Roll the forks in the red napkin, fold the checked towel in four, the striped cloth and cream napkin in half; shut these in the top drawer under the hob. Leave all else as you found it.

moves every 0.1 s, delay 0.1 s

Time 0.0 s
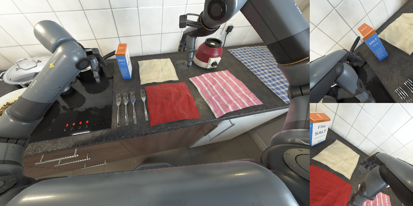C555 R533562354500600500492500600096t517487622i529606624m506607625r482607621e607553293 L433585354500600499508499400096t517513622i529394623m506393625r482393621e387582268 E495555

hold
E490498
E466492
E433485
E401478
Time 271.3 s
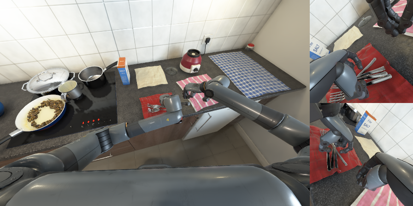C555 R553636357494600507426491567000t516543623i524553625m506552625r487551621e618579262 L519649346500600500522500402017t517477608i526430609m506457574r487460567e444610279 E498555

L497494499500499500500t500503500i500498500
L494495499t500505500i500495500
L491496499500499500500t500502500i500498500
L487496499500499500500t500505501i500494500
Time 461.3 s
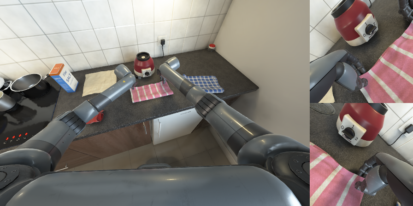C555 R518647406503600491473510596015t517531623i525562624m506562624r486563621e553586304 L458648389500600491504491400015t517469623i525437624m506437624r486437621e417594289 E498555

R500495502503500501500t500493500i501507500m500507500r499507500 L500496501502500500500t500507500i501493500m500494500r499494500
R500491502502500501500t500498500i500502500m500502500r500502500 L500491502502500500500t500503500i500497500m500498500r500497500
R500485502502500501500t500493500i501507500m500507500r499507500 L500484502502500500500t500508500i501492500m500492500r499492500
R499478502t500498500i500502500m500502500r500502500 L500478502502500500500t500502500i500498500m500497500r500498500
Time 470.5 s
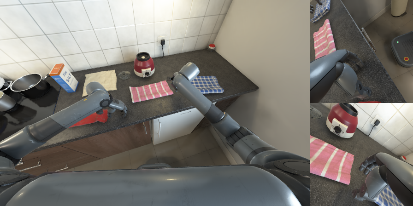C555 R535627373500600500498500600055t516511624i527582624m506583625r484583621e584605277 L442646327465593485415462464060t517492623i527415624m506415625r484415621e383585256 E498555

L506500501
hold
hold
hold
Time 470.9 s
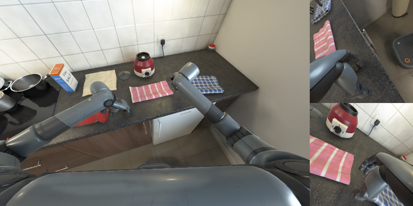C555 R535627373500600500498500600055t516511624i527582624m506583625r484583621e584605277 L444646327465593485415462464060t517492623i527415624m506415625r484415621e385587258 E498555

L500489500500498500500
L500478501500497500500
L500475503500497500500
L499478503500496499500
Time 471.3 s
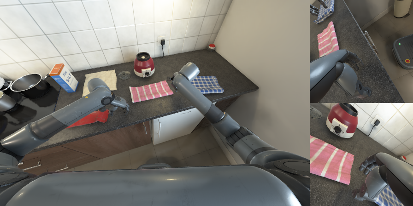C555 R535627373500600500498500600055t516511624i527582624m506583625r484583621e584605277 L444640327466593484416462461060t517492623i527415624m506415625r484415621e384586259 E498555

L498481505502491498500
L497484508503486497500
L496486513503485496500
L495487517504484496500
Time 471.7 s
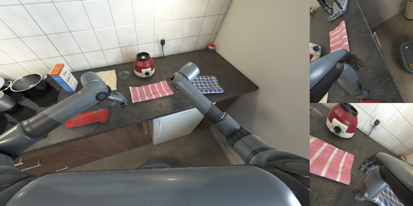C555 R535627373500600500498500600055t516511624i527582624m506583625r484583621e584605277 L444632330472594482422466448060t517492623i527415624m506415625r484415621e383584258 E498555

L495488521504484496500
L494489524504484496500
L493490529504485496500
L492492531504485496500
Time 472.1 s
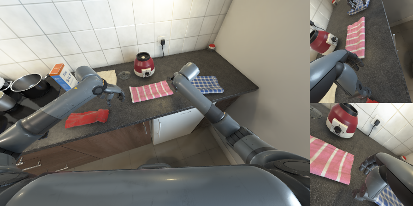C555 R535627373500600500498500600055t516511624i527582624m506583625r484583621e584605277 L441626342483597482437475426060t517492623i527415624m506415625r484415621e384584260 E498555

L491494534504484496500
L491496534504485496500
L495498521503491498500
L498499507
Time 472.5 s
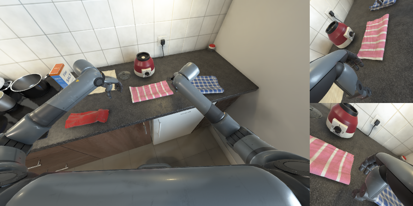C555 R535627373500600500498500600055t516511624i527582624m506583625r484583621e584605277 L438625355491598484451482414060t517492623i527415624m506415625r484415621e387586264 E498555

L500500500
hold
hold
hold
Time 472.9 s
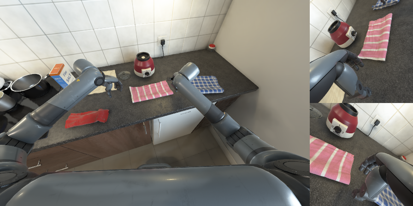C555 R535627373500600500498500600055t516511624i527582624m506583625r484583621e584605277 L438625355491598485452482414060t517492623i527415624m506415625r484415621e387586265 E498555

L491501489499506501500
L482501478498513502500
L479501474498515503500
L480502475497515503500
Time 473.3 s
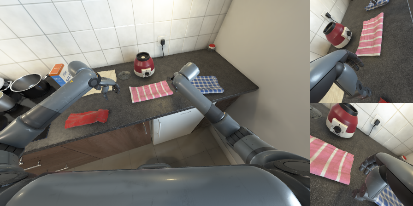C555 R535627373500600500498500600055t516511624i527582624m506583625r484583621e584605277 L433625349487598484442480421060t517492623i527415624m506415625r484415621e384584261 E498555

L481503478497515504500
L483504481497515504500
L484505482497515503500
L485506482497515503500
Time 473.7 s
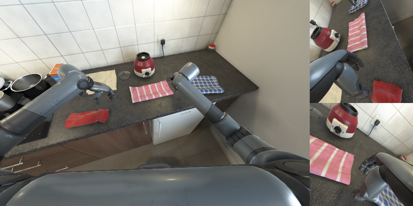C555 R535627373500600500498500600055t516511624i527582624m506583625r484583621e584605277 L425627340479596485427474437060t517492623i527415624m506415625r484415621e379579254 E498555

L485507483497515503500
L486507485497515504500
L488507487497515504500
L490508489497515503500
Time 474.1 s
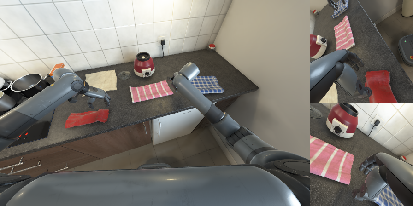C555 R535627373500600500498500600055t516511624i527582624m506583625r484583621e585605277 L418629333470595487416468456060t517492623i527415624m506415625r484415621e377575250 E498555

L491509490497515503500
L491510492498514503500
L492513493499509502500
L492517494
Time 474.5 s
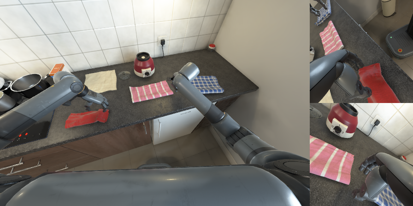C555 R535627373500600500498500600055t516511624i527582624m506583625r484583621e584605277 L413634329464593491410463477060t517492623i527415624m506415625r484415621e376574249 E498555

L494520496
L496520497
L498515498
L499511500
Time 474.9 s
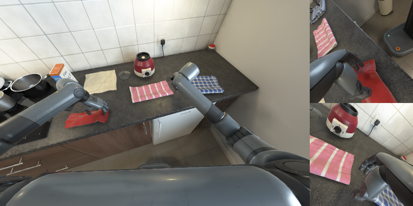C555 R535627373500600500498500600055t516511624i527582624m506583625r484583621e584605277 L411642327464593491410463478060t517492623i527415624m506415625r484415621e376575247 E498555

L500509500
L501508500
L500506500
L500503500
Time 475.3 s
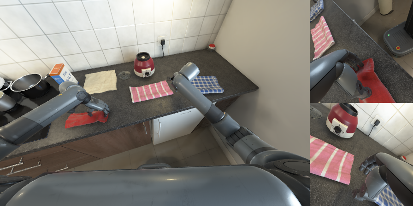C555 R535627373500600500498500600055t516511624i527582624m506583625r484583621e584605277 L411646327464593491410463478060t517492623i527415624m506415625r484415621e377578247 E498555

hold
L500501500
L500501500i500500501
hold
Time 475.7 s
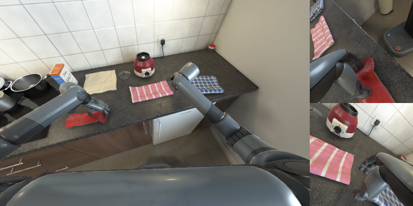C555 R535627373500600500498500600055t516511624i527582624m506583625r484583621e584605277 L411646327464593491410463477060t517492623i527415624m506415625r484415621e377578247 E498555

hold
hold
L499502500
L499503500
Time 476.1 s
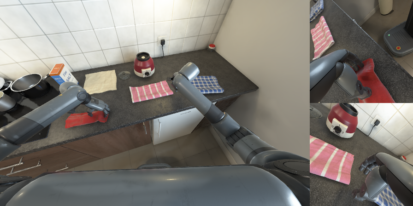C555 R535627373500600500498500600055t516511624i527582624m506583625r484583621e584605277 L411646327464593491410463477059t517492623i527416625m506415625r484415621e377578247 E498555

hold
L500503499
L502503500i500498499
L505503500
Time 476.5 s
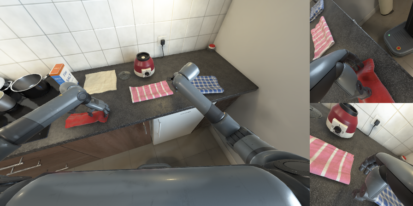C555 R535627373500600500498500600055t516511624i527582624m506583625r484583621e584605277 L412646327464593491410463477059t517492623i527417625m506415625r484415621e377578247 E498555

L507502500i500496500
L508502500
L512502500i500495500
L517502500i501494500m500498500
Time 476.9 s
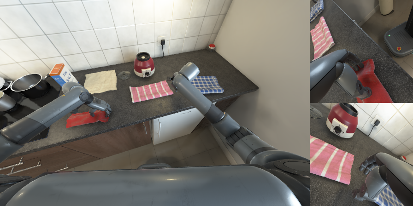C555 R535627373500600500498500600055t516511624i527582624m506583625r484583621e584605277 L415646328464593491410463477058t517492623i527418625m506416624r484415621e378579248 E498555

L519502500i501493500
L518502500
L518502500i501493500m500498500
L519502501
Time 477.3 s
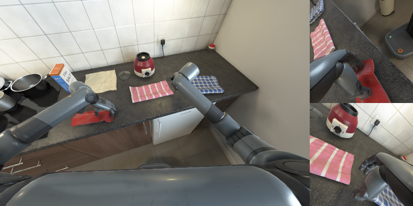C555 R535627373500600500498500600055t516511624i527582624m506583625r484583621e584605277 L423646328464593491410463477059t517492623i527417624m506415624r484415621e380582251 E498555

L519502501i501492500
L517502500
L511502500
hold
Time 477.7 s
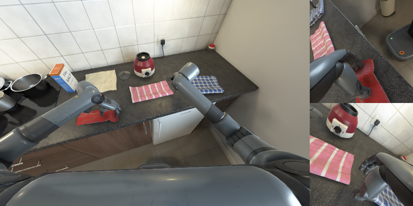C555 R535627373500600500498500600055t516511624i527582624m506583625r484583621e584605277 L429646328464593491410463477060t517492623i527416625m506414624r484415621e381584253 E498555

Li501493500
L500503499m500500501
hold
Li501493500
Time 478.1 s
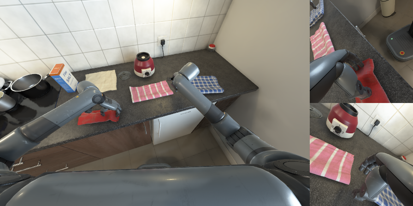C555 R535627373500600500498500600055t516511624i527582624m506583625r484583621e584605277 L430646328464593491410463477060t517492623i527415625m506414625r484415621e381584253 E498555

hold
hold
hold
Lm500500499
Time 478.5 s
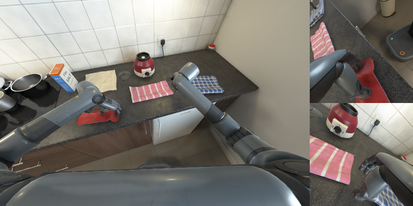C555 R535627373500600500498500600055t516511624i527582624m506583625r484583621e584605277 L430646328464593491410463477060t517492623i527415625m506414625r484415621e381584253 E498555

Lm500501499
hold
hold
hold
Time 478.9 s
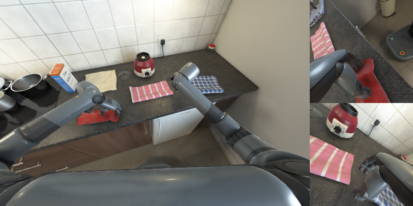C555 R535627373500600500498500600055t516511624i527582624m506583625r484583621e584605277 L430646328464593491410463477060t517492623i527415625m506415624r484415621e381584253 E498555

hold
hold
hold
hold
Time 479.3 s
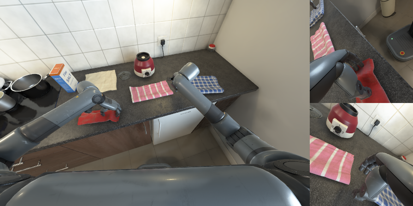C555 R535627373500600500498500600055t516511624i527582624m506583625r484583621e584605277 L430646328464593491410463477060t517492623i527415625m506415624r484415621e381584253 E498555

hold
hold
hold
hold
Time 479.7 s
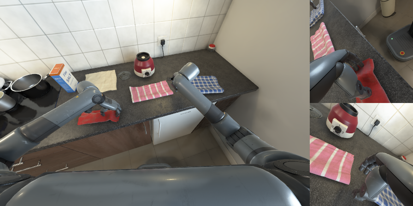C555 R535627373500600500498500600055t516511624i527582624m506583625r484583621e584605277 L430646328464593491410463477060t517492623i527415625m506415624r484415621e381584253 E498555

hold
hold
hold
hold
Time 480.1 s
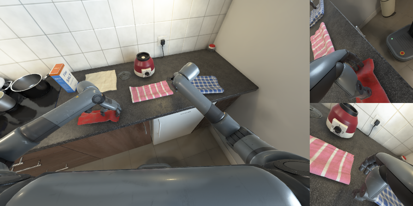C555 R535627373500600500498500600055t516511624i527582624m506583625r484583621e584605277 L430646328464593491410463477060t517492623i527415625m506415624r484415621e381584253 E498555

Li501493499
hold
hold
hold
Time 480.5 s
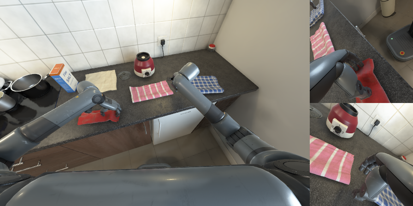C555 R535627373500600500498500600055t516511624i527582624m506583625r484583621e584605277 L430646328464593491410463477060t517492623i527415624m506415624r484415621e381584253 E498555

hold
Li501493500
hold
hold
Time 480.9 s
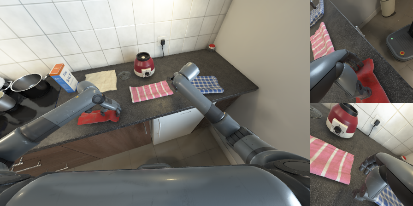C555 R535627373500600500498500600055t516511624i527582624m506583625r484583621e584605277 L430646328464593491410463477060t517492623i527415624m506415624r484415621e381584253 E498555

hold
Li501494500
Li501494501
hold
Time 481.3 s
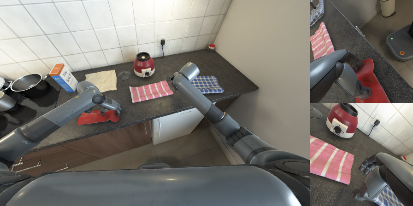C555 R535627373500600500498500600055t516511624i527582624m506583625r484583621e584605277 L430646328464593491410463477060t517492623i527415624m506415624r484415621e381584253 E498555

hold
hold
hold
hold
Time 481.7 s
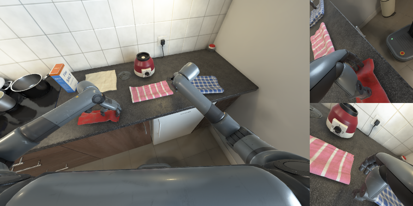C555 R535627373500600500498500600055t516511624i527582624m506583625r484583621e584605277 L430646328464593491410463477060t517492623i527415625m506415624r484415621e381584253 E498555

hold
R505500499 L508503500
R510500497500501500500 L517503501i501494499
R512501496 L522503501
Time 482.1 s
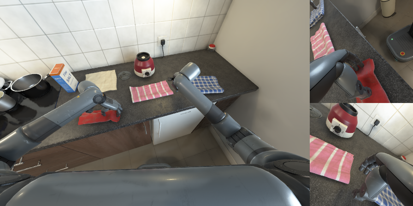C555 R537627373500600500498500600055t516511624i527582624m506583625r484583621e585605277 L432646328465593491410464477060t517492623i527416625m506415624r484415621e382585254 E498555

R512501497500501500500 L523503502
R512500497500501500500 L522502503
R511500496 L522502503
R511500496500501500500e509498494 L523502503i501493500
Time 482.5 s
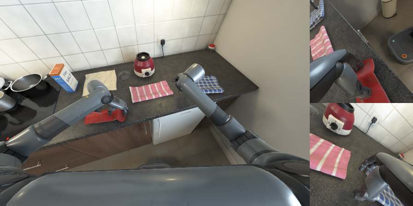C555 R542627371500600500499500600055t516511624i527582624m506583625r484583621e588606274 L441646329464593491410463477060t517492623i527415624m506415624r484415621e385588258 E498555

R512500496 L524502503
R512500497500501500500 L525503504
R512501497 L525503505
R512501496500501500500 L525503505
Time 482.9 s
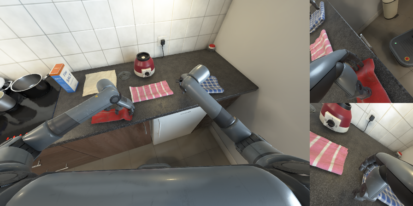C555 R547627369500600500501500600055t516511624i527582624m506583625r484583621e591605271 L452646331464593491410463477060t517492623i527415625m506415624r484415621e390592264 E498555

R511501496 L525503506
R511500497499501500500 L526503506
R512500497 L526503506
R512500496500501500500 L526503506
